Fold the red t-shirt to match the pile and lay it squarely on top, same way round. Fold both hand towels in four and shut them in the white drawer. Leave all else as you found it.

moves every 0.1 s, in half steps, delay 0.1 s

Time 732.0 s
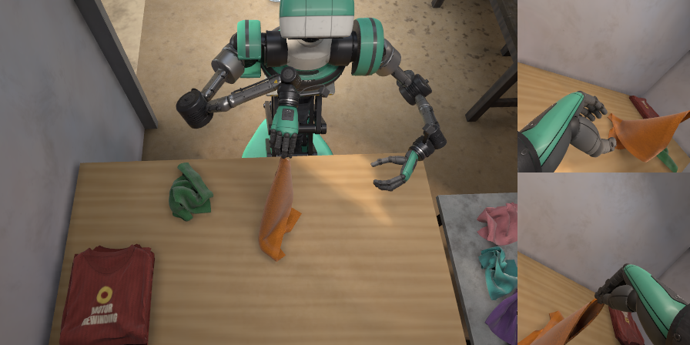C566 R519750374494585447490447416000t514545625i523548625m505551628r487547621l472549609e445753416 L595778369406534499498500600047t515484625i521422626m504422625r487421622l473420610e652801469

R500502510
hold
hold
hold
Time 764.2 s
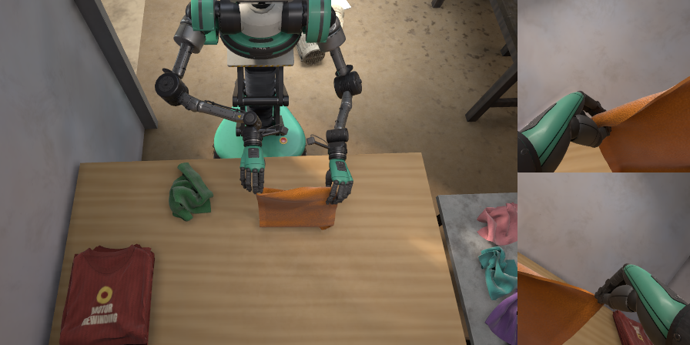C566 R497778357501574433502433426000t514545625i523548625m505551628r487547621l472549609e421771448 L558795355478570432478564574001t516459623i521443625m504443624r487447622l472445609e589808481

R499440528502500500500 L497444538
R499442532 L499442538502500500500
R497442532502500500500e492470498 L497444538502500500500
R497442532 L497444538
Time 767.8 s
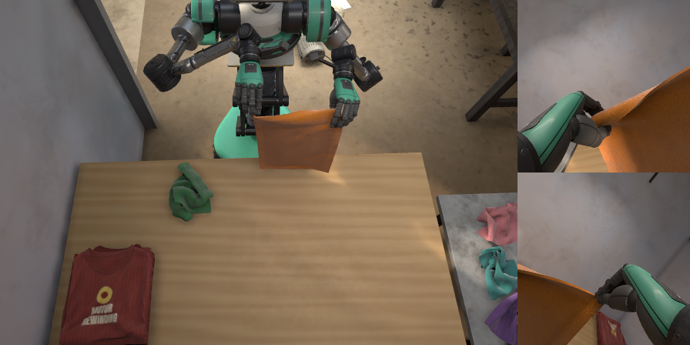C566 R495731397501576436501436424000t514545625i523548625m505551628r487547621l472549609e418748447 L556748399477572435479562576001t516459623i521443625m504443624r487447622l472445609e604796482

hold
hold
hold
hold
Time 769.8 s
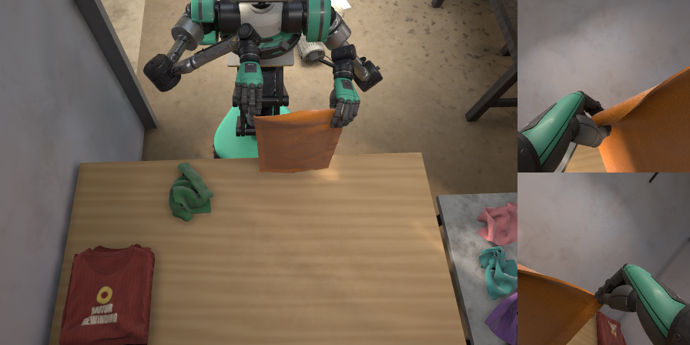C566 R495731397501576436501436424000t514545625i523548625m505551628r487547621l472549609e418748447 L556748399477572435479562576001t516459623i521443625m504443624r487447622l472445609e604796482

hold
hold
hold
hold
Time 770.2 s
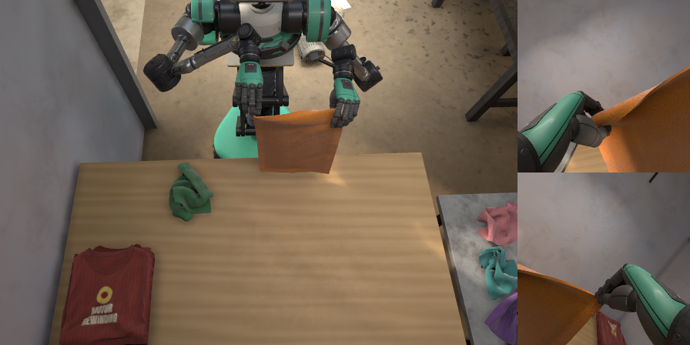C566 R495731397501576436501436424000t514545625i523548625m505551628r487547621l472549609e418748447 L556748399477572435479562576001t516459623i521443625m504443624r487447622l472445609e604796482

hold
hold
hold
hold
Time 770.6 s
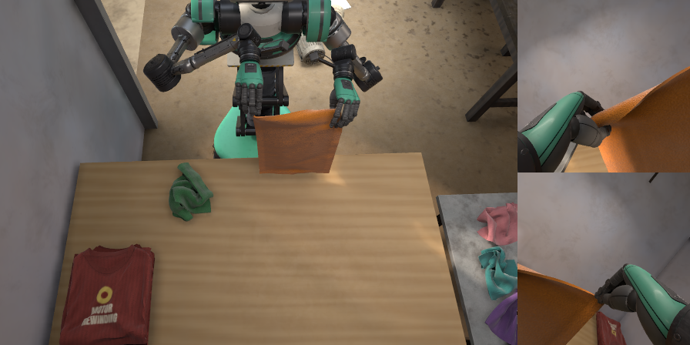C566 R495731397501576436501436424000t514545625i523548625m505551628r487547621l472549609e418748447 L556748399477572435479562576001t516459623i521443625m504443624r487447622l472445609e604796482

hold
hold
hold
hold
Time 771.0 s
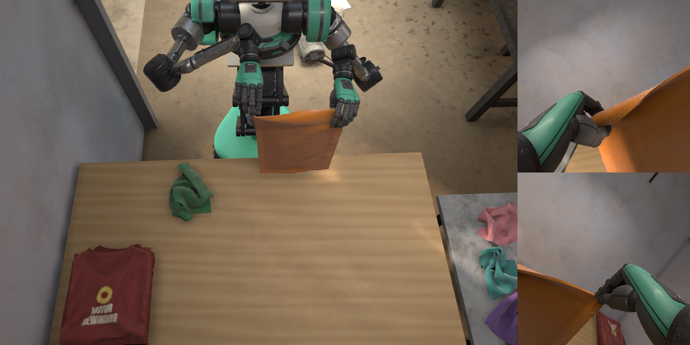C566 R495731397501576436501436424000t514545625i523548625m505551628r487547621l472549609e418748447 L556748399477572435479562576001t516459623i521443625m504443624r487447622l472445609e604796482

hold
hold
hold
hold
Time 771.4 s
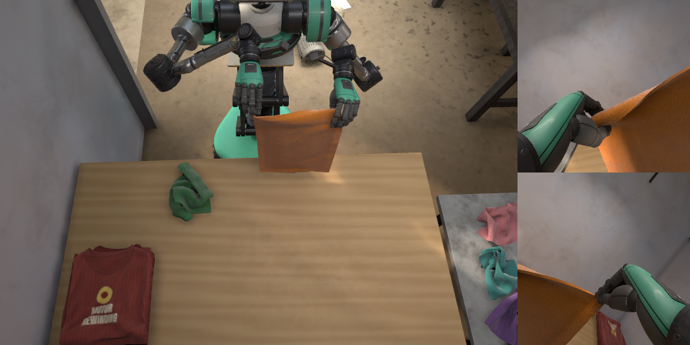C566 R495731397501576436501436424000t514545625i523548625m505551628r487547621l472549609e418748447 L556748399477572435479562576001t516459623i521443625m504443624r487447622l472445609e604796482

hold
hold
hold
hold
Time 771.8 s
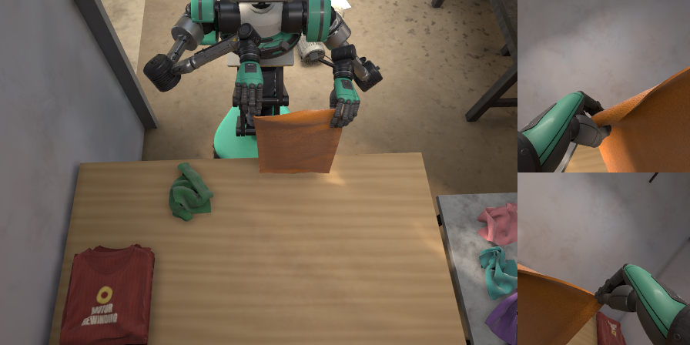C566 R495731397501576436501436424000t514545625i523548625m505551628r487547621l472549609e418748447 L556748399477572435479562576001t516459623i521443625m504443624r487447622l472445609e604796482

hold
hold
hold
hold
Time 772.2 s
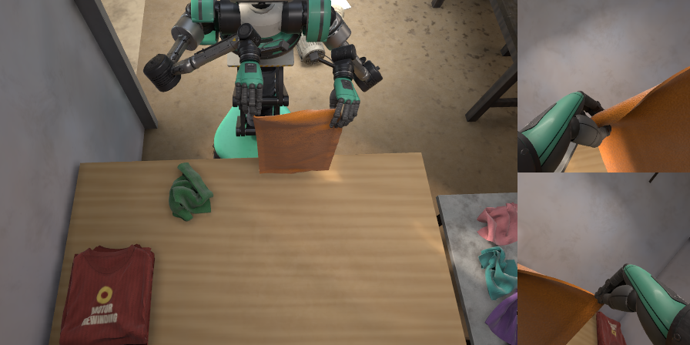C566 R495731397501576436501436424000t514545625i523548625m505551628r487547621l472549609e418748447 L556748399477572435479562576001t516459623i521443625m504443624r487447622l472445609e604796482

hold
hold
hold
hold
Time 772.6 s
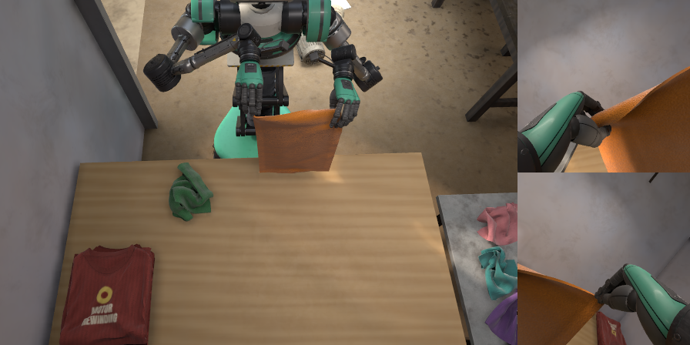C566 R495731397501576436501436424000t514545625i523548625m505551628r487547621l472549609e418748447 L556748399477572435479562576001t516459623i521443625m504443624r487447622l472445609e604796482

hold
hold
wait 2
R500508496 L500508496502500500500
R500516488502500500500 L502516488504500500500
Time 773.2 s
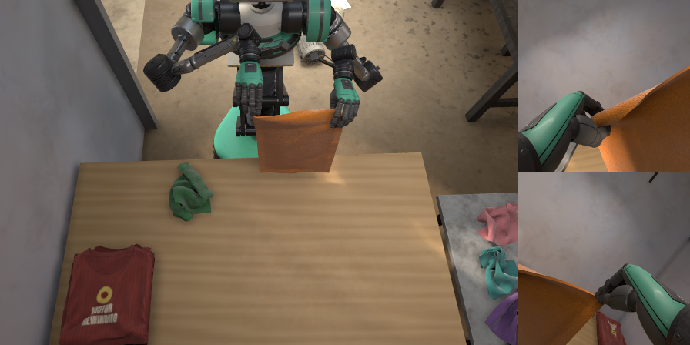C566 R495731397501576436501436424000t514545625i523548625m505551628r487547621l472549609e418748447 L556748399477572435479562576001t516459623i521443625m504443624r487447622l472445609e604796482

R503524474504500500500 L503524474
R503526460504500500500 L503526462504502500500
R503528454504500500500 L503526454504502500500
R501524452504498500500 L503524452504502500500
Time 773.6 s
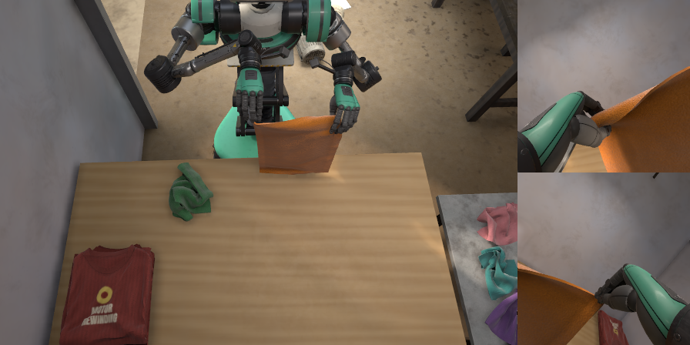C566 R496736390501578438501438422000t514545625i523548625m505551628r487547621l472549609e419751446 L557754392477575438479559578001t516459623i521443625m504443624r487447622l472445609e603797481

R501520452504498498500 L501520452504500500500
R501516450504500498500 L501518450504500500500
R501514450504500500500e506498498 L501512448
R501512448 L501512448502502500500
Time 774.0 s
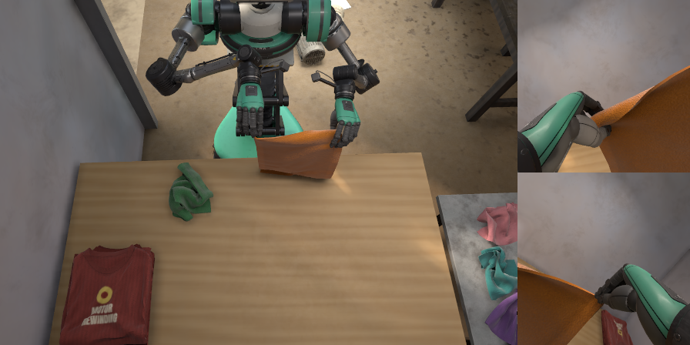C566 R496740382502580440501440420000t514545625i523548625m505551628r487547621l472549609e420753446 L557758383477576440480557580001t516459623i521443625m504443624r487447622l472445609e600796478

R501510448502500500500 L501510450502502500500
R501512448 L501512450504502500500
R501510448504500500500 L501510448
R501512448 L501512448502500500500
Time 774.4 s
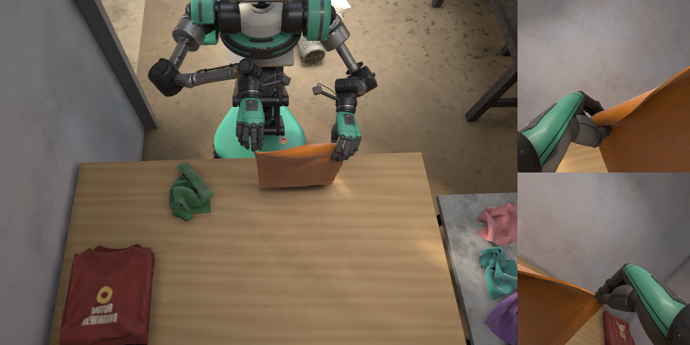C566 R496743371501581442502442419000t514545625i523548625m505551628r487547621l472549609e422754445 L557760373476578442481555581001t516460623i521443625m504443624r487447622l472445609e597795473

R501512450502500500500 L501512448502500500500
R501514450502500500500 L503514450
R501514450 L501516450502500500500
R501518450 L501518452
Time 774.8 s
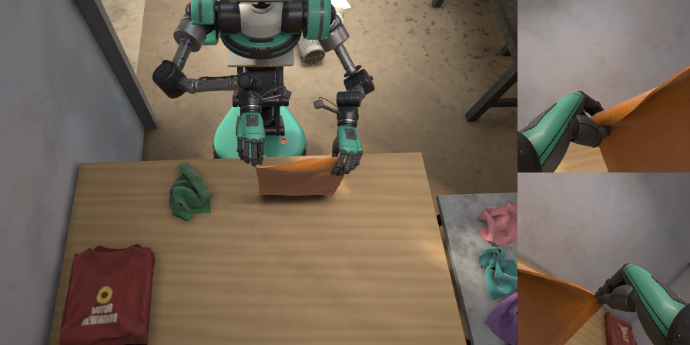C566 R496746361501583444502444417000t514546625i523548625m505551628r487547621l472549609e426754444 L557763363476579443481553582001t516460623i521443625m504443624r487447622l472445609e594793468

R501520452500500498500e514500496 L501520452
R501522454 L501522454500500502500
R501522456 L501526454
R503528456 L501526456
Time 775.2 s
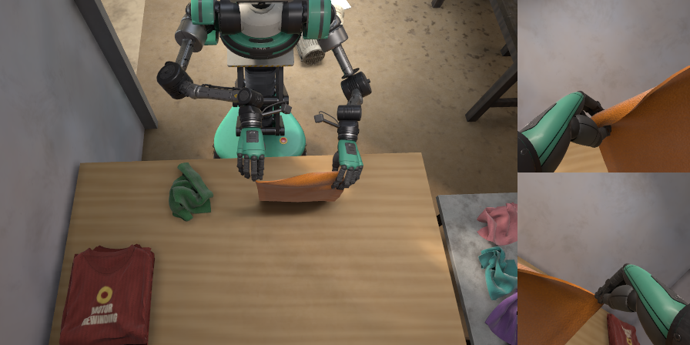C566 R497750352502583444502444417000t514546625i523548625m505551628r487547621l472549609e429755443 L557768353475579444481552583001t516460623i521443625m504443624r487447622l472445609e590792465

R501528456 L503530456
R501530458 L501530458
R501530458 L503530458
R503532460 L501532460
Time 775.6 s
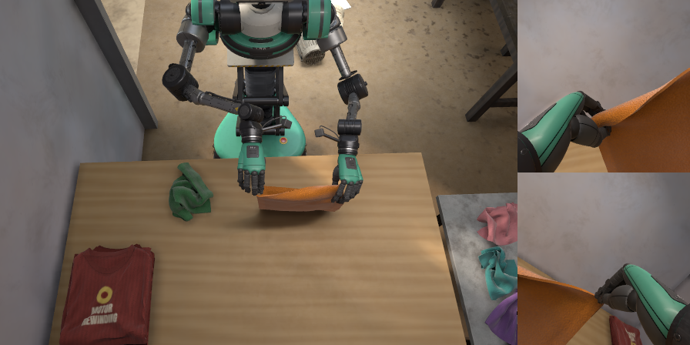C566 R497757343501583444502444417000t514546625i523548625m505551628r487547621l472549609e434757442 L558774344475579444481552583001t516460623i521443625m504443624r487447622l472445609e586791462

R501534460 L501534462
R501536462 L501536464
R501538464 L501538464
R501538466 L501540466498498500500
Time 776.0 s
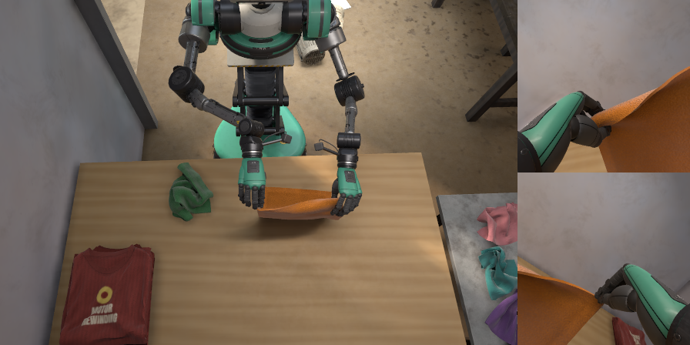C566 R497764335501583444502444417000t514546625i523548625m505551628r487547621l472549609e439758442 L558781336475579444481552583001t516460623i521443625m504443624r487447622l472445609e583790459

R501540468498500500500 L501540468
R501542470 L501542470
R501544472496500500500 L501544470498500500500
R501544472 L501546472496500500500
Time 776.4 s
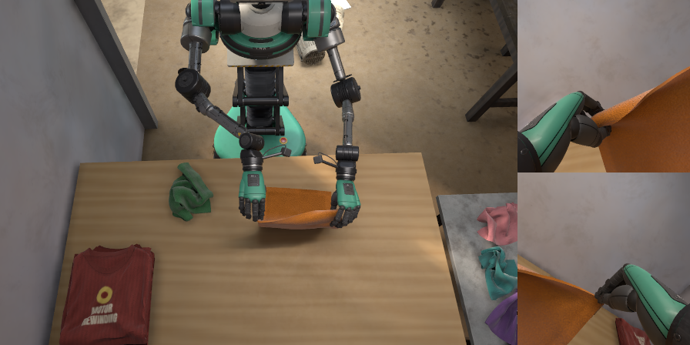C566 R497772329501583444502444417000t514546625i523548625m505551628r487547621l472549609e444761442 L558790330476579444481553583001t516460623i521443625m504443624r487447622l472445609e579789457

R501544474 L501544474
R501544476498500500500 L501544476498498500500
R500546478 L500546478498498500500
R500546480496500500500 L500548482
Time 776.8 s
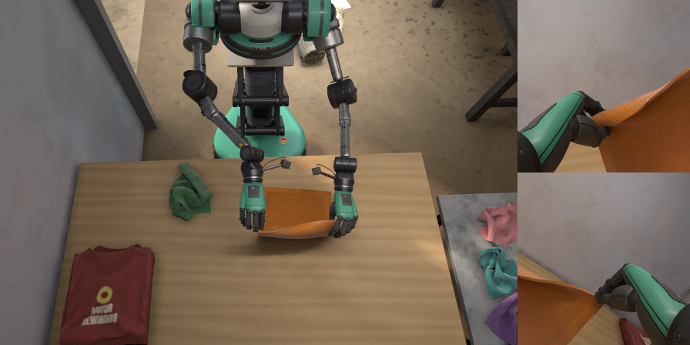C566 R497782323501582443502443418000t514546625i523548625m505551628r487547621l472549609e450763442 L558799325476578442480554582001t516460623i521443625m504443624r487447622l472445609e575788455

R500540486 L500540486
R500530492 L500528490498500500500
R500514496 L500514496
hold
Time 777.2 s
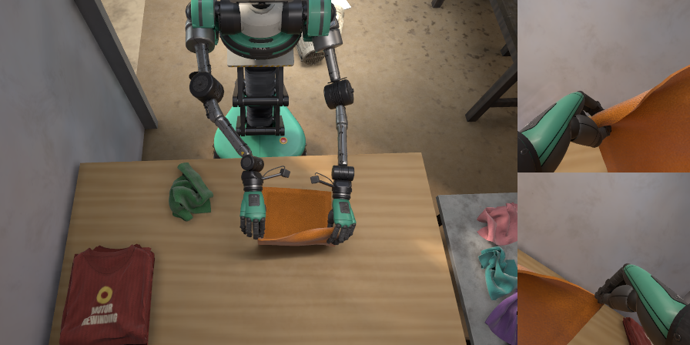C566 R498789321501581441502441419000t514546625i523548625m505551628r487547621l472549609e454765443 L558807322476577441481555581001t516460623i521443625m504443624r487447622l472445609e572787454

hold
hold
hold
hold
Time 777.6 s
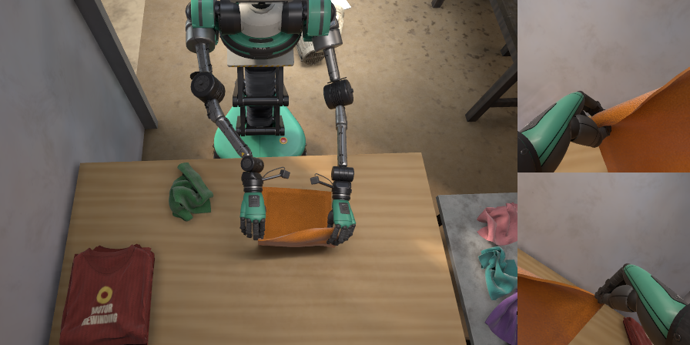C566 R497790321501581441502441419000t514546625i523548625m505551628r487547621l472549609e454764443 L558807322476577441480556581001t516460623i521443625m504443624r487447622l472445609e572787454

hold
L500498500
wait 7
R502506510498502500500e484504498 L502504504498500498500
R504512520 L502510510496502496500
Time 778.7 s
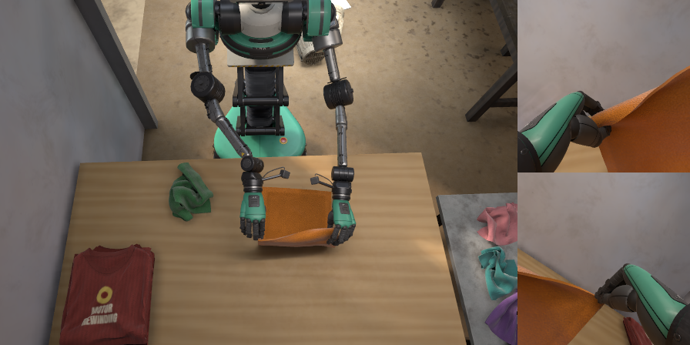C566 R497789321501581441502441419000t514546625i523548625m505551628r487547621l472549609e453765443 L558807322476577441481556581001t516460623i521443625m504443624r487447622l472445609e572787454

R503522534496502500500 L504518518496504494500
R505526544496502498500 L503520524496506494500
R507530550496502498500 L505522528496506494500
R507528550496502500500 L505520528494506494500
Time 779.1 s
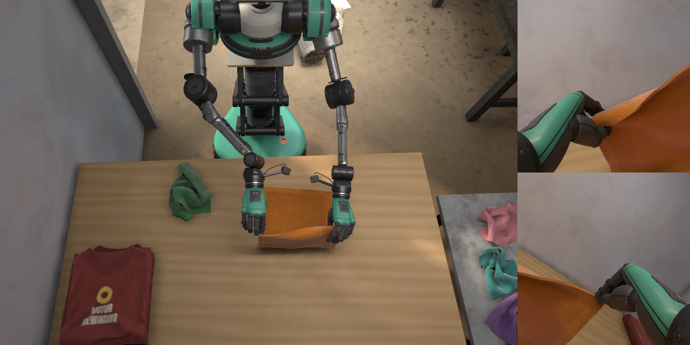C566 R498794327501579439500439421000t514546625i523548625m505551628r487547621l472549609e444771444 L559811325477577440485558580001t516460623i521443625m504443624r487447622l472445609e576793458

R507528552496502500500 L503518530496506494500
R505526552 L503518530496506494500
R505526550498502500500e468520509 L503516530498506494500e529518527
R505526548 L505516532498506494500e529516529
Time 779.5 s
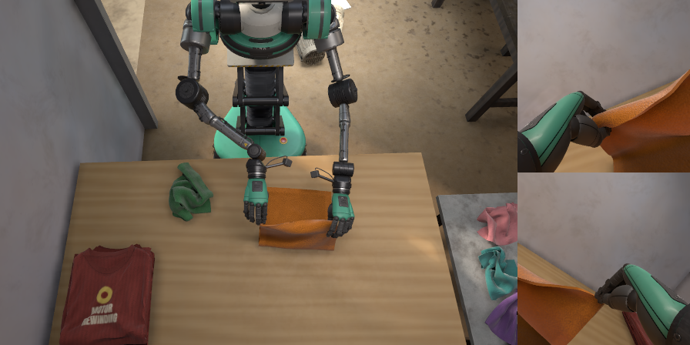C566 R500799338500578437499437422000t514546625i523548625m505551628r487547621l472549609e436777446 L560814331478576438491561578001t517459623i521443625m504443624r487447622l472445609e581798464

R507528550 L503514532498506494500e527516529
R505526550500502500500 L503516532496504496500e523516529
R505528550498502500500 L503516530496504496500e523514529
R503528548 L503518532498506494500e521514528
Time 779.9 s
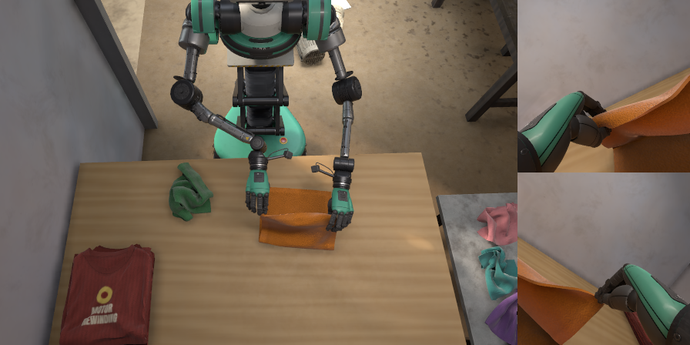C566 R501804347499577436498436423000t514546625i523548625m505551628r487547621l472549609e432781448 L561818337479575438495563578001t517460623i521443625m504443624r487447622l472445609e586801470

R503532546 L503520532500506494500e521512526
R503532544500502500500 L503520532500504496500
R505534544 L503518530500504496500
R505534544500502500500 L503518532500504496500
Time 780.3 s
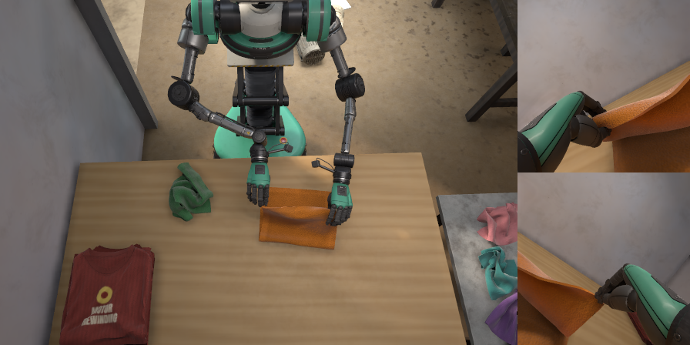C566 R502811358499576435498435424000t514546625i523548625m505551628r487547621l472549609e429786451 L562822344480576438501563577001t517460623i521443625m504443624r487447622l472445609e590804475

R503536544502502500500 L503518532498504496500
R505534544500502500500 L501520532498506496500
R503536542500504500500 L503520530
R505538542 L503520530500504496500
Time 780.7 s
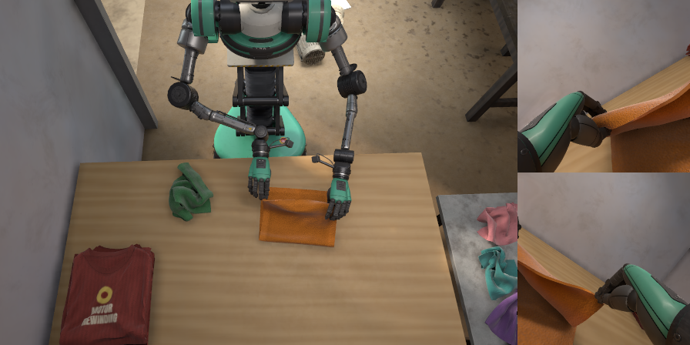C566 R503817365498576435497435424000t514546625i523548625m505551628r487547621l472549609e427791454 L562825350480576438505564577001t517460623i521443625m504443624r487447622l472445609e593805481

R503538542502502500500 L501522530500504496500
R503540540e496516512 L501520528500506496500
R503538538502502500500e498514510 L501520528502506496500
R503540538504502500500 L501522528504506496500
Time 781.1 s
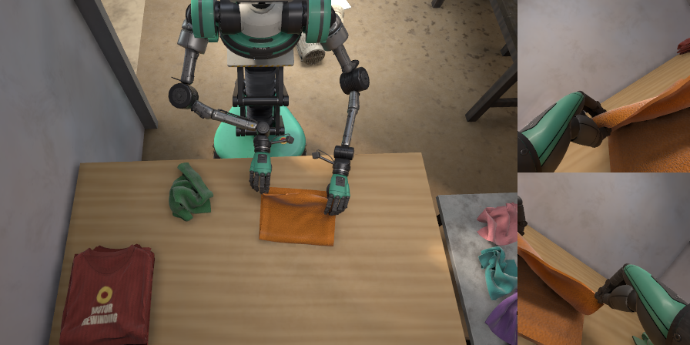C566 R503825374497577436496436423000t514546625i523548625m505551628r487547621l472549609e427794456 L563830356480576438509564576001t517460623i521443625m504443624r487447622l472445609e597806486

R503540538504502500500 L499522528504506496500
R501540536504502500500 L499522526
R501534530 L500518522502504498500
R502526522502502500500 L500514514502504498500
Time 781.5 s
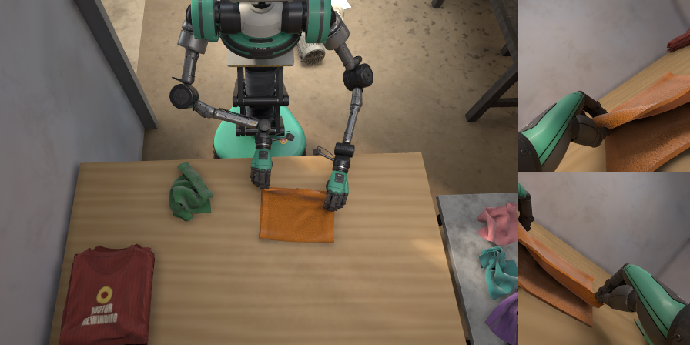C566 R504834382496578438495438422000t514546625i523548625m505551628r487547621l472549609e427798459 L563835361480578441513562578001t517460623i521443625m504443624r487447622l472445609e599806489

L502506508
hold
R500500500
hold
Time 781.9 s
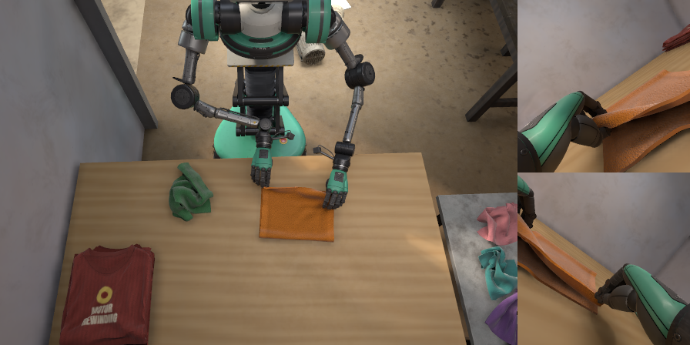C566 R504836383496579438494438422000t514546625i523548625m505551628r487547621l472549609e427799460 L563836362480579442514561578001t517460623i521443625m504443624r487447622l472445609e600805490

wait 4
Lt499495498l500499500
Lt499500500i499501500m500498501r500496500l500496500
Lt498506501i500497500m500496501r500493500l500494500
Lt499508501i500496500m500496501r500493500l500494500
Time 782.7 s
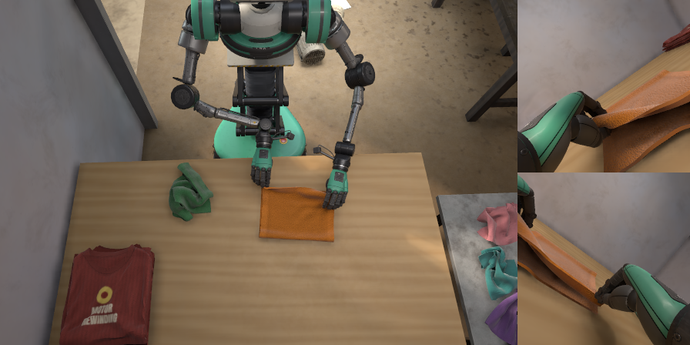C566 R504836383496579438494438422000t514546625i523548625m505551628r487547621l472549609e427799460 L563836362480579442514561578004t516461623i521443625m504441625r487443622l472442609e601805490

Lt499507501i500496500l500495500
Lt500503501
Lt500505500i500495500m500495500r500494500l500494500
Lt500504500
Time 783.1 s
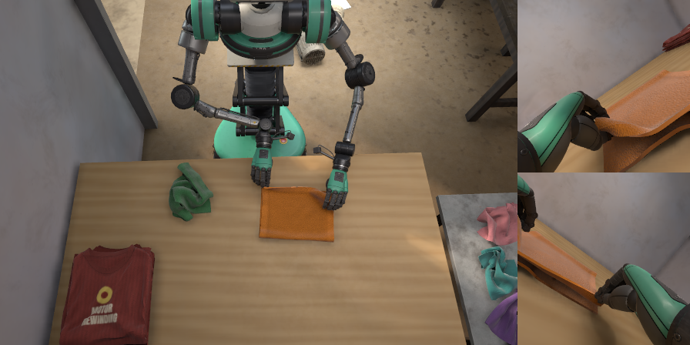C566 R504836383496579438494438422000t514546625i523548625m505551628r487547621l472549609e427799460 L563836362480579442514561578016t515469624i521438625m504438625r487437622l472436609e601805490

hold
hold
Lt500505500i500495500m500495500r500496500l500495500
hold
hold
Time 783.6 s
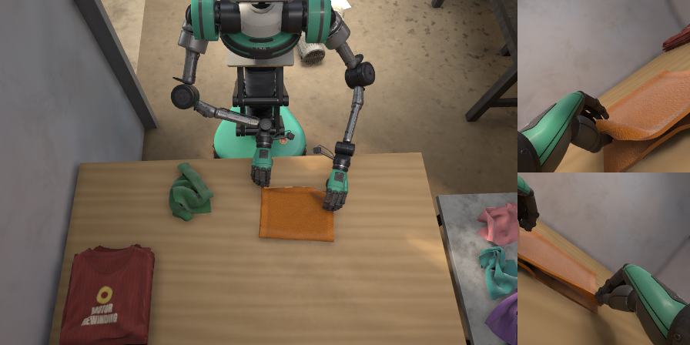C566 R504836383496579438494438422000t514546625i523548625m505551628r487547621l472549609e427799460 L563836362480579442514561578027t515474624i521432625m504432625r487431622l472429609e601805490

hold
R496502498 L502500502t500502500i500499500m500499500r500499500l500499500
R492506494 L506500504
R490508492t503520491i496489495m500491494r500501500l500501500 L508500504
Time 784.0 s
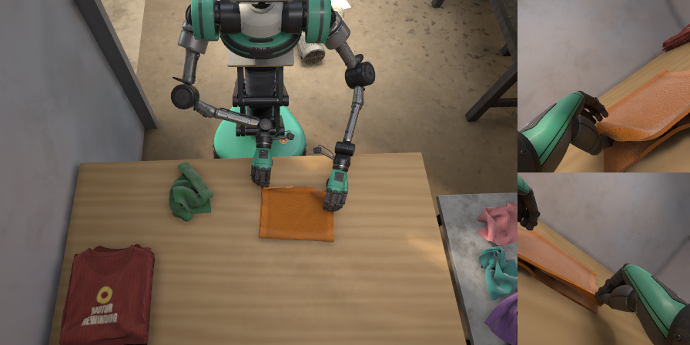C566 R503836383496579438494438422000t514546625i523548625m505551628r487547621l472549609e427799460 L563836363480579442514561578033t515477624i521429625m504429625r487429622l472427609e601805490

Rt502508497i498498499m500499497r500506501l500505500 L506498504
R498500498t502500499i499501500m500499497r500504500 L504498502
Rt502490500i501507500m500507499r501507500l500510500 L506498502
Rt503494500i500506501m500503499r500503500l500504500 L506500502
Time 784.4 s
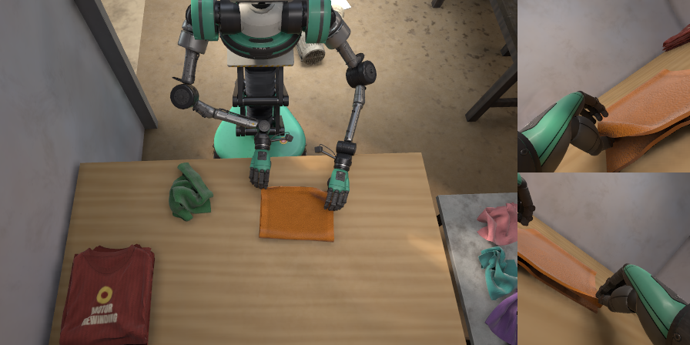C566 R503837382496579438494438422000t513543624i521552626m504553626r487553621l472555609e427799460 L565836363480579442514561578033t515478624i521429625m504429625r487429622l472427609e602804490

Rt502491500i500508500m500508500r500508500l500506500 L508500504
R500496502t501496500i500502499m500502499r500503500l500502500 L510498504
R498494504t500492500i500506499m500506499r500508500l500507500 L516496506
R496490506t500496500i500503500m500502499r500504500l500504500 L522494508i500499500r500499500l500499500
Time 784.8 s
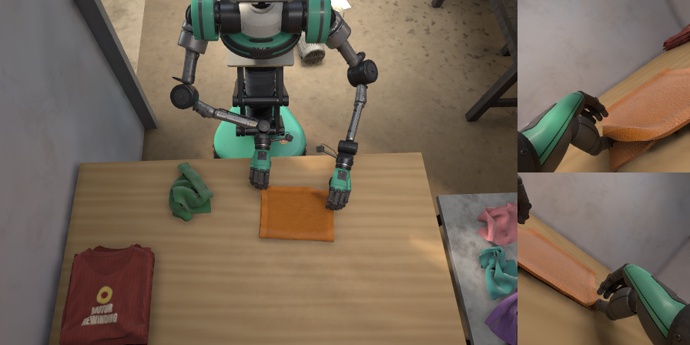C566 R502836382496579438494438422012t515533624i521560625m504561625r487561621l472563609e426799460 L567835364480579442514561578033t515478624i521429625m504429625r487429622l472427609e604803491

R492486510t500492500i500508500m500507500r500508500l500508500 L526492511
R490482514t500496500i500504500m500504500r500504500l500504500e484490498 L528488511m500499500
R490482516t500492500i500508500m500508500r500508500l500508500 L526488511
R490482514t500493500i500507500m500507500r500507500l500507500 L526488511t500501500l500499500
